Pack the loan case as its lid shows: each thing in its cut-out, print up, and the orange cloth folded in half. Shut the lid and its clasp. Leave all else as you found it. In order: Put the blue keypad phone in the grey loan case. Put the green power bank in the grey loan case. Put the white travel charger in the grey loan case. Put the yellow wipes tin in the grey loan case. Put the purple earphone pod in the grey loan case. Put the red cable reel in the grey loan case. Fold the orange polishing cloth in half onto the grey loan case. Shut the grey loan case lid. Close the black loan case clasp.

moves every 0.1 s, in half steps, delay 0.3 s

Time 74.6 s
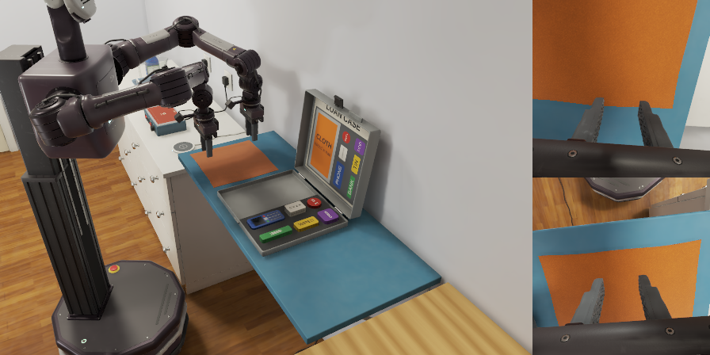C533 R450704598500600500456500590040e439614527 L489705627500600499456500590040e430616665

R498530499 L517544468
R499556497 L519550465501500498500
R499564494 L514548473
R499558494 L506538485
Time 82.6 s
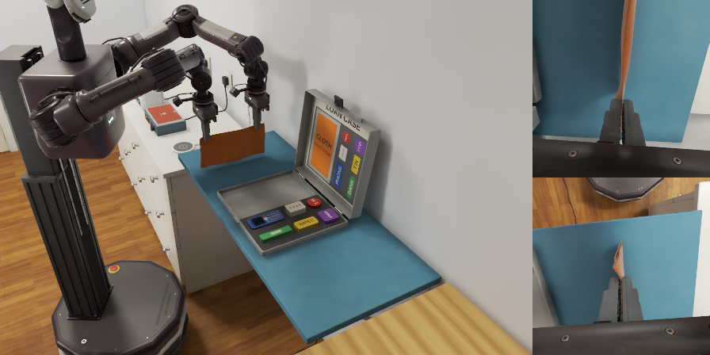C533 R451689597500600500456500590002e436601526 L494689618500600500456500590002e432604656

hold
hold
hold
hold
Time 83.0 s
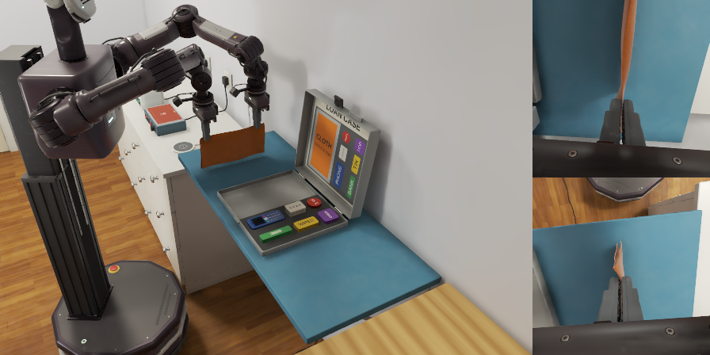C533 R451690597500600500456500590002e436601526 L494689618500600500456500590002e432604656

B502497500
B508488501
B515475502
B522464503
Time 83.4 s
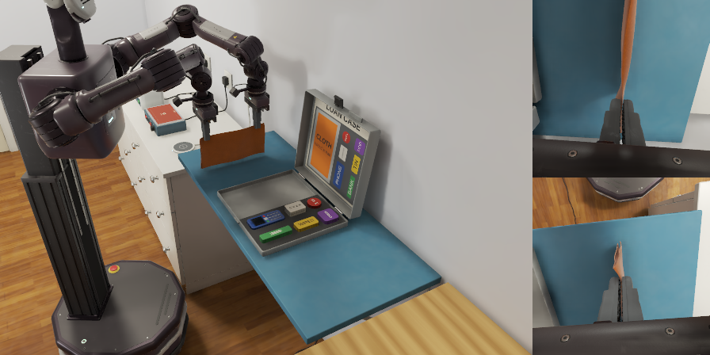C533 R451690597500600500456500590002e436601526 L494689618500600500456500590002e432604656

B527456504
B529453504
B528455504
B524462504
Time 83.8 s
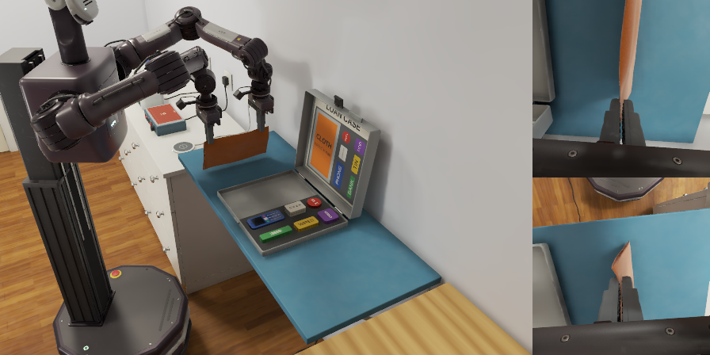C533 R456690588500600499456501590002e442601516 L499689610500600500456500590002e438604646

B517472503
B509484501
hold
hold
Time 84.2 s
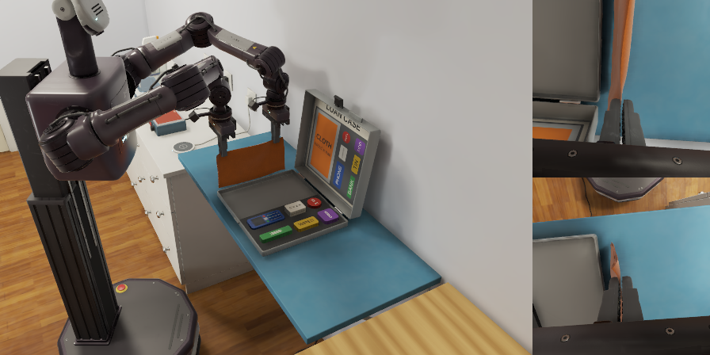C533 R468690568500600500455500589002e454601498 L512690590500600500455500589002e448604628

hold
hold
R502500494
hold
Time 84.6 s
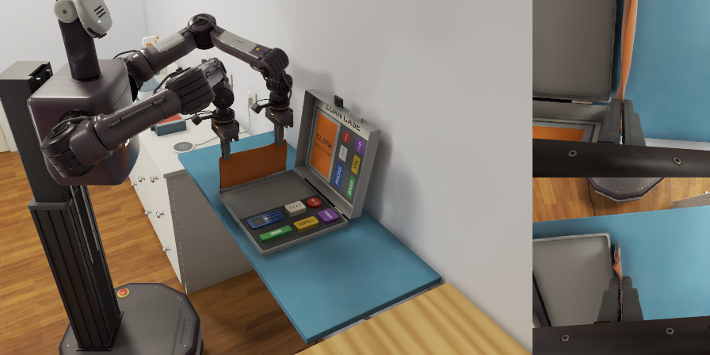C533 R470689565500600500454500589002e457601494 L513689587500600500455500589002e450604625

hold
hold
hold
hold
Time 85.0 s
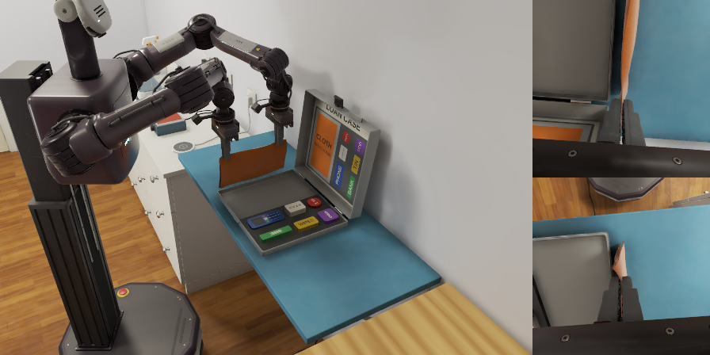C533 R470690565500600500454500589002e457601494 L513690587500600500455500589002e450604624

hold
hold
hold
hold
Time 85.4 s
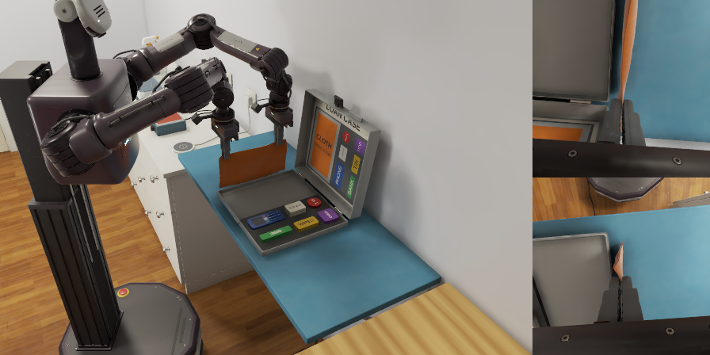C533 R470690566500600500454500589002e457601495 L513689588500600500455500589002e450604624

hold
hold
hold
hold
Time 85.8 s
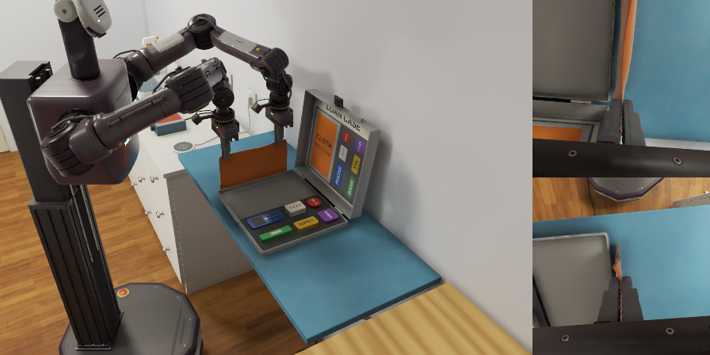C533 R470690565500600500454500589002e457601494 L513690587500600500455500589002e450604624

hold
hold
hold
hold
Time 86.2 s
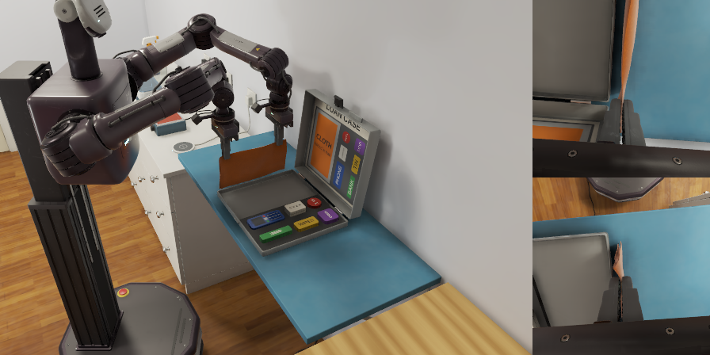C533 R470690565500600500454500589002e457601494 L513690587500600500455500589002e450604624

R505516482 L504514483
R514532466 L513532467
R521542456 L519544455
R523548448 L522548447
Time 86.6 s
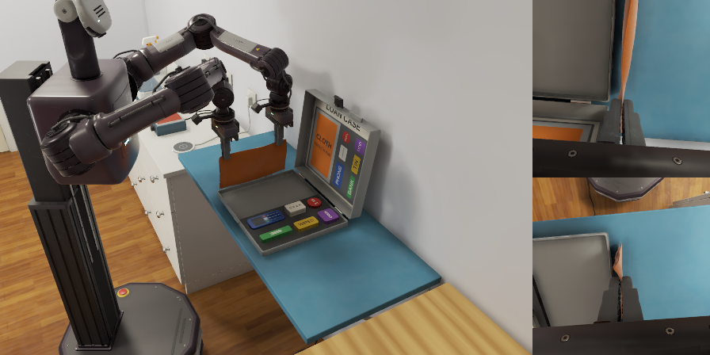C533 R470690565500600500454500589002e457601494 L513690587500600500455500589002e450604624

R525550447 L522550447
R525550447 L522548447
R523548448 L523548448
R523546445e508518467 L525546447
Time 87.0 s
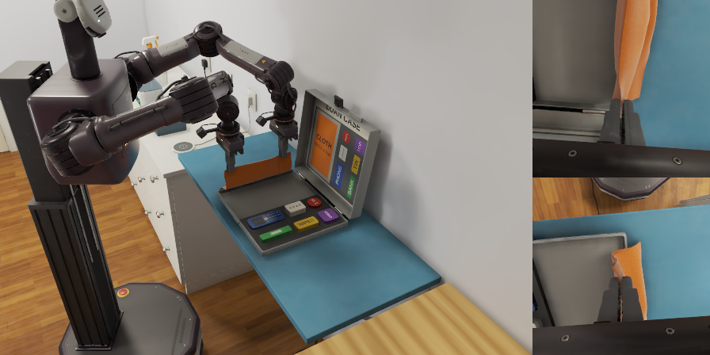C533 R475699557500600500454500589002e460606487 L517699579500600500455500589002e456609616

R525540442e506512460 L525540442
R528532439e504512462 L528532439
R524522444 L523522445
R518514456 L518512456
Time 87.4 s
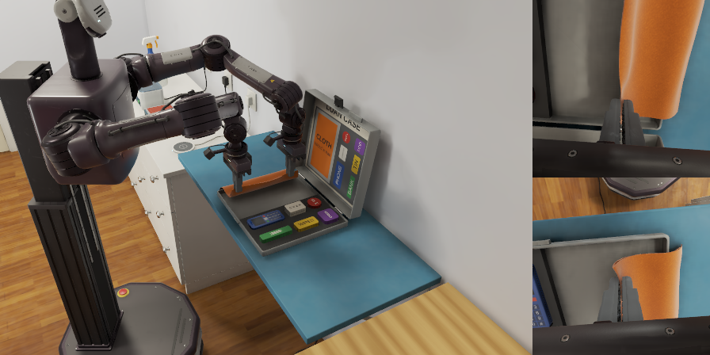C533 R480710545500600500454500589002e463611479 L523710567500600500455500589002e462617604

R509506477 L509506477
hold
hold
hold
